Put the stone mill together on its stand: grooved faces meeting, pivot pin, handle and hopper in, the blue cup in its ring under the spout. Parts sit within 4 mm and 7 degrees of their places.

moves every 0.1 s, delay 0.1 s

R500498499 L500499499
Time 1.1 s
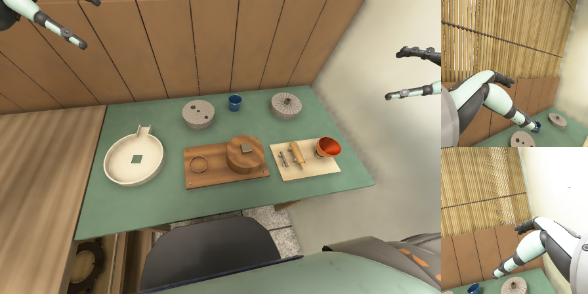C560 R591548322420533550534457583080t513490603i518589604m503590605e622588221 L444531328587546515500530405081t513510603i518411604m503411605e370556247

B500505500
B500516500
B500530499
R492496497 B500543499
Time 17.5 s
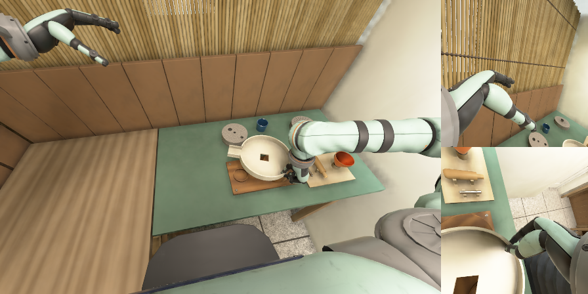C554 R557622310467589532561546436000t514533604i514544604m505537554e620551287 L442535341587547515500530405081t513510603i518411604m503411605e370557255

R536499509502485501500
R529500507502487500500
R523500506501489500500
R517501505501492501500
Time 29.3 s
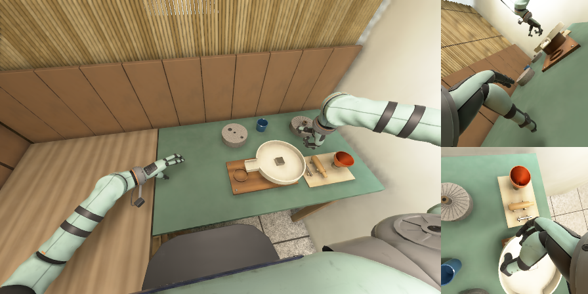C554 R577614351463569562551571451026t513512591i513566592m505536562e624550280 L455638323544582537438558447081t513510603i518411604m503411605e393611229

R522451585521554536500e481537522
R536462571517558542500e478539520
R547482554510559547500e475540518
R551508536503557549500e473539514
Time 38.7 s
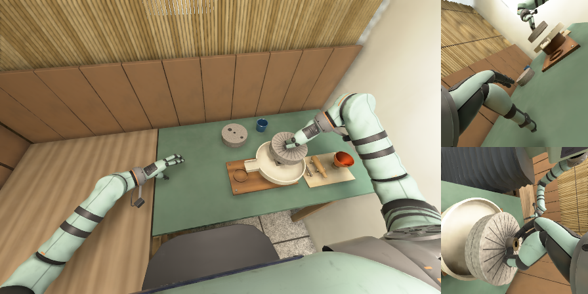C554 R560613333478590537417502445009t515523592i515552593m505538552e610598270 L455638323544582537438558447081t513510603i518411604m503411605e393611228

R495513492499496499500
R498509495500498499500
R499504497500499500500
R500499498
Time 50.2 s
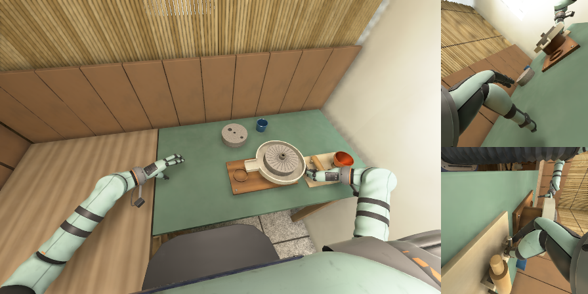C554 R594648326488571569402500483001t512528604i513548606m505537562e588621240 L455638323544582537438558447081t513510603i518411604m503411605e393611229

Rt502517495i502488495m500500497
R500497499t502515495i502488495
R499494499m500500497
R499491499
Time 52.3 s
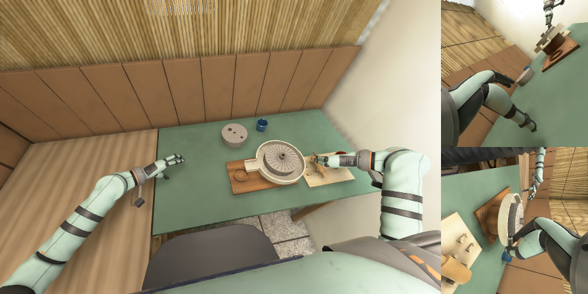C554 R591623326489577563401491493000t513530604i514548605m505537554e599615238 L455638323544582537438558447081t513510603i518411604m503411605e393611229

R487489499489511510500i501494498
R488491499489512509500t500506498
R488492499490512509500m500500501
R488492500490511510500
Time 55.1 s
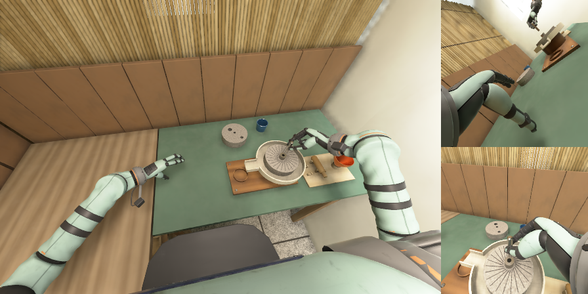C554 R560608329433574500497497600000t513531604i513548605m505538553e606610242 L455638323544582537438558447081t513510603i518411604m503411605e393611229

R499509499m500500501
R499507499t501506498
R500503499
hold
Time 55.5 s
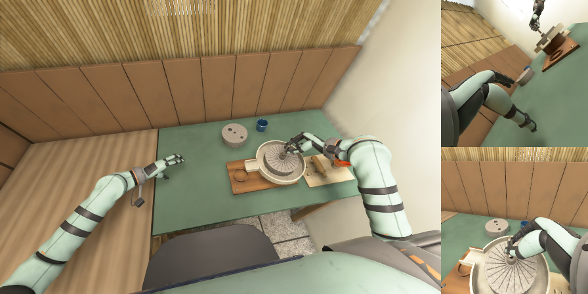C554 R559612329432573500499499600000t513530605i513548605m505538554e603612241 L455638323544582537438558447081t513510603i518411604m503411605e393611229

hold
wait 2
R500499500
R501499501498501501500e498501503
R501499501
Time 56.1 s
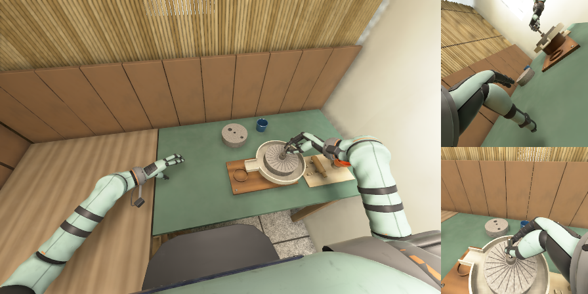C554 R559612329432573500499499600000t513530605i513548605m505538554e603612241 L455638323544582537438558447081t513510603i518411604m503411605e393611229

R500501500
R500502499
R500502499
R500503499
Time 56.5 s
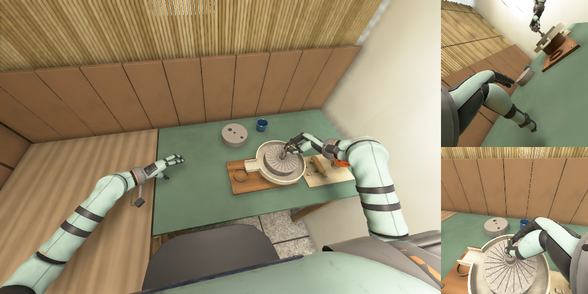C554 R560613330431572499500501600000t513530605i513548605m505538554e602613241 L455639323544582537438558447081t513510603i518411604m503411605e393611229

R500503499
R500502499
R500502499
R500501499
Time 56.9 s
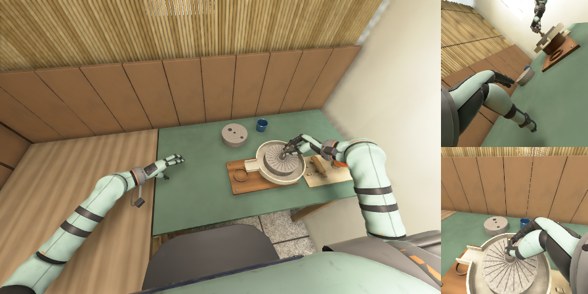C554 R560616330431572499500501600000t513530605i513548605m505538554e601613240 L455638323544582537438558447081t513510603i518411604m503411605e393611229

hold
hold
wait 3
R500501499
R500503499
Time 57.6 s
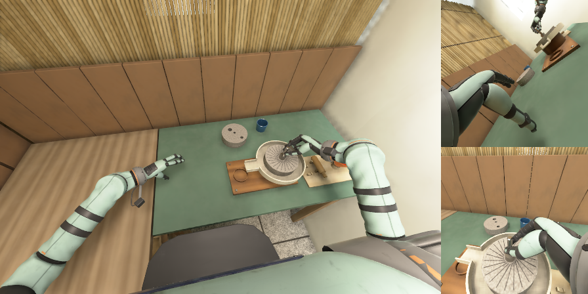C554 R560616330431572499500500600000t513530605i513548605m505538554e601614240 L455638323544582537438558447081t513510603i518411604m503411605e393611229

R500505499
R500505499
R500505499
R500504499t501505499i501496499
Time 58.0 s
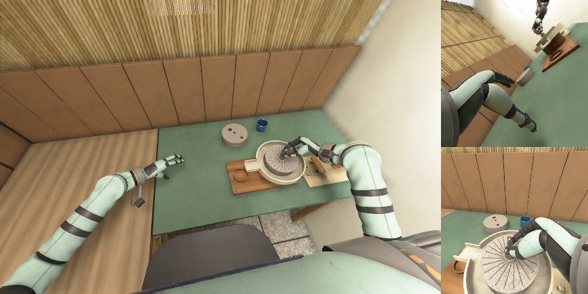C554 R560619330431572499500501600000t513530605i513548605m505538554e600615239 L455638323544582537438558447081t513510603i518411604m503411605e393611229

R500502499t500502500i500499500
Rt500499500i500501500
R499499499
Rt500497500i500501500
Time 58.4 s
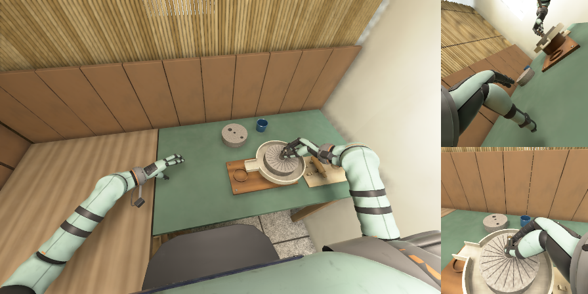C554 R560620330431572499500500600002t513529605i513549606m505538554e599615239 L455638323544582537438558447081t513510603i518411604m503411605e393611229

Rt500497500i500502500
Rt500494500i499507500m500500501
Ri499509500m500499504
Rm500500504
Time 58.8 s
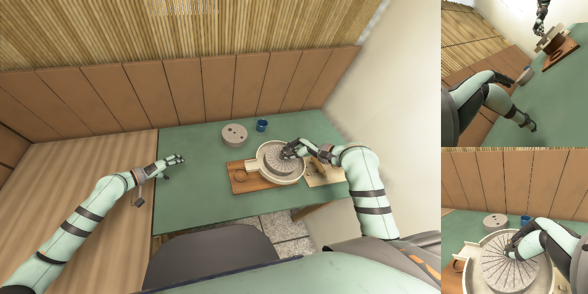C554 R560620330431572499500501600008t513524605i513553605m506538555e599615239 L455638323544582537438558447081t513510603i518411604m503411605e393611229

Ri500503500m500499505
Ri500499500m500500504
Ri500499500m500499503
Rm500500502
Rm500500502
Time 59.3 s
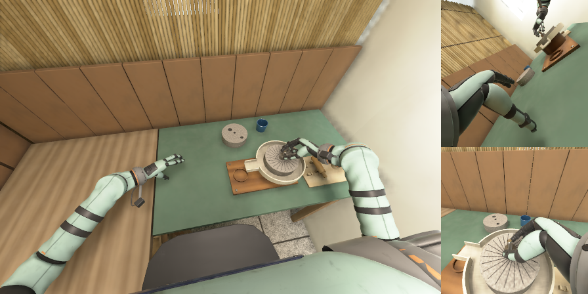C554 R560620330431572499500501600012t513522605i513557605m506536562e599615239 L455638323544582537438558447081t513510603i518411604m503411605e393611229

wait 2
R501497499
R503494499
R504490499
R506484500500499500500e510494506
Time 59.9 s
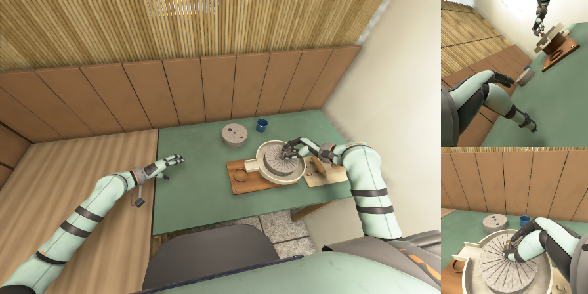C554 R561619330431573499500501600012t513522605i513557605m506537562e600614239 L455638323544582537438558447081t513510603i518411604m503411605e393611229

R507479502500498498500t500498500i500502500e513491511
R500481507500496495500t500493500i500507500
R492485513501493491500
R484490517502491488500
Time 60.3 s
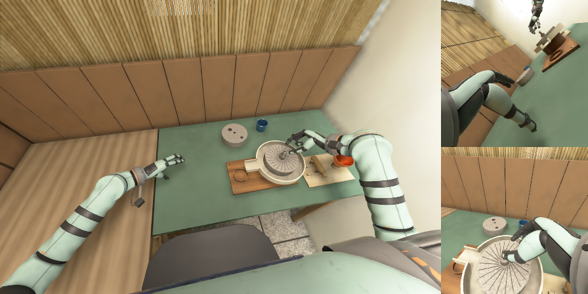C554 R561612333436576496495501600017t513518605i513561606m506537563e605611244 L455638323544582537438558447081t513510603i518411604m503411605e393611229

R478495520502490487500
R476500521502489486500
R476503520502489485500e492493541
R476505520502489485500e487495539
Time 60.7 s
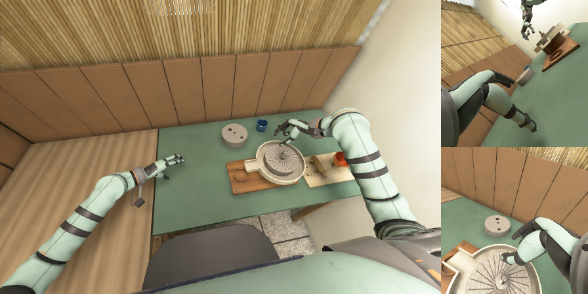C554 R553612342454588489479501598022t513515605i513564605m506537563e607605261 L455639323544582537438558447081t513510603i518411604m503411605e393611229

R476506520502489486500
R476508520503490486500
R476508519503490485500
R476508519502489485500
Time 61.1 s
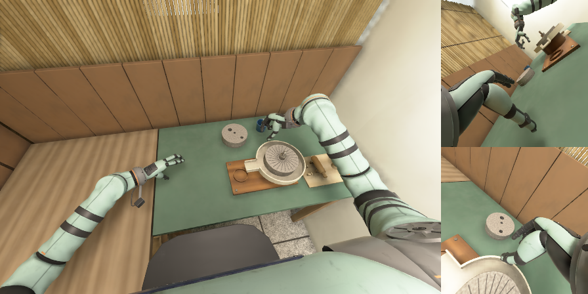C554 R543616351478596486463505593022t513515605i513564605m506537563e601603278 L455638323544582537438558447081t513510603i518411604m503411605e393611229

R476509520502489486500
R475509520502489486500
R475509519503489485500e469495527
R476509519503489486500
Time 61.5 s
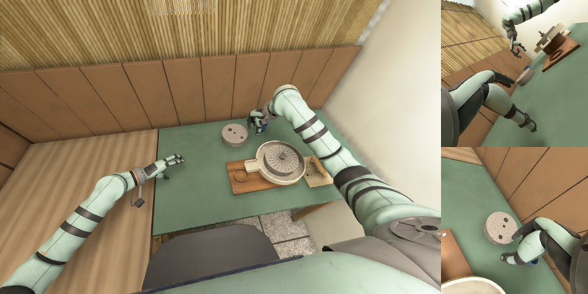C554 R533621360503599486450513585022t513515605i513564605m506537563e591599293 L455638323544582537438558447081t513510603i518411604m503411605e394611229

R476509519502489486500
R476510519502489485500
R476510519503489486500
R476510519503489486500
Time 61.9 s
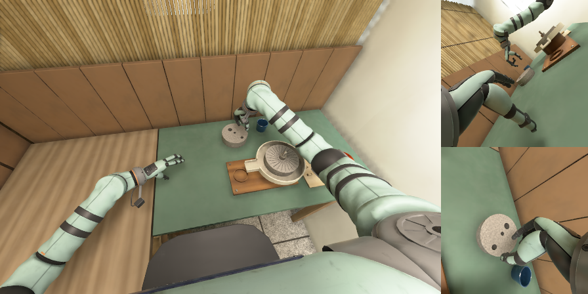C554 R523626370527596491440524576022t513515605i513564605m506537563e576595303 L455638323544582537438558447081t513510603i518411604m503411605e394611228

R476510518503489486500
R475510518503489486500
R476511518502489487500
R480515515502491489500
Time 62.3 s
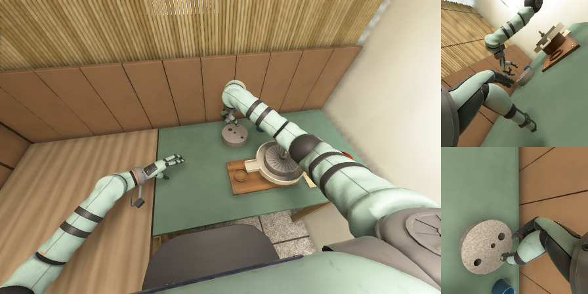C554 R513630379549587501435536566022t513515605i513564605m506537563e560589311 L455638323544582537438558447081t513510603i518411604m503411605e394611228

R484519511502493491500
R491518506502495495500
R497515502501497498500
R500508500
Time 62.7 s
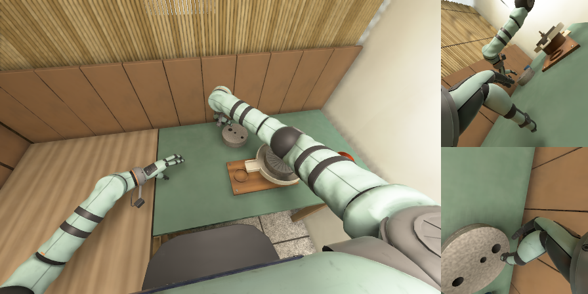C554 R508638384559581507434543561022t513515605i513564605m506537563e546584313 L455638323544582537438558447081t513510603i518411604m503411605e394611228

hold
R501499498
hold
hold
